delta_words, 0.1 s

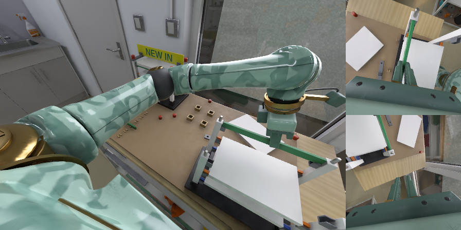R 445 207 88, 24 91 35, 50 -42 76, 16. L 289 312 203, 30 94 -18, -50 0 -86, 7. Base. Head 34 45. Camera 560, 0 71 71, 100 0 0

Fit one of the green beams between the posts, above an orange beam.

R right 0 L down 2 near 1 close 7 B500500500
